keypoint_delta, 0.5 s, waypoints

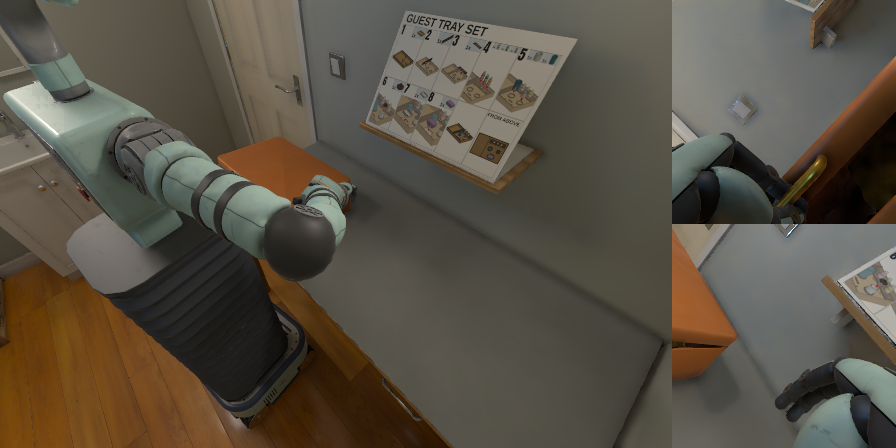R -15 583 626, 8 98 19, 42 -21 88, 50, tips 12 8 105, 18 71 106, 3 70 106. L -373 671 848, 45 80 40, -59 60 -54, 0, tips 12 -37 103, 18 -41 105, 4 -38 103. Base. Camera 836, -5 72 69, 100 7 0

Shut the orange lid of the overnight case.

R500500501499501495502499503t500500500i500500500m500500500 L499510500499501498499502498t504478488i498518491m500504498 B500500500
